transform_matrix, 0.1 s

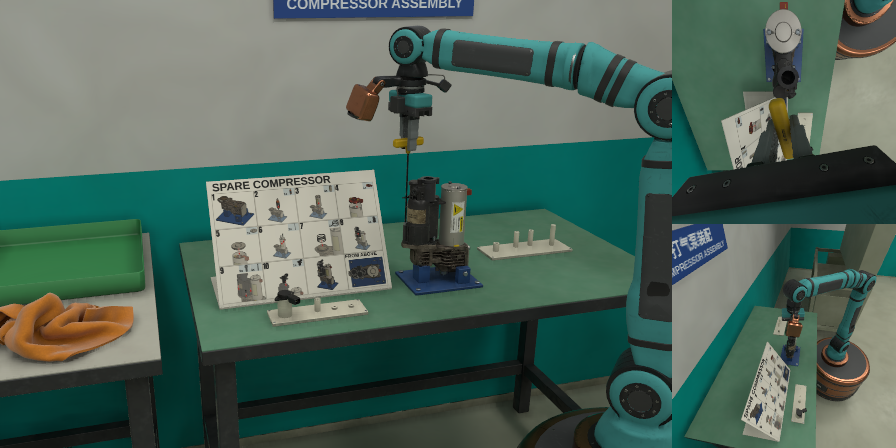R 546 310 1096, 0 1 -100, -100 -5 0, 17. Camera -814 1163 1444, 85 -42 -32, -44 -90 0
matrix: 0.050 -0.999 -0.002 0.546 -0.999 -0.050 0.005 0.310 -0.005 0.002 -1.000 1.096; gripper: 0.017

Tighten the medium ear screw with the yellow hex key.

matrix: -0.576 -0.818 -0.002 0.546 -0.818 0.576 -0.004 0.311 0.004 -0.001 -1.000 1.094; gripper: 0.000
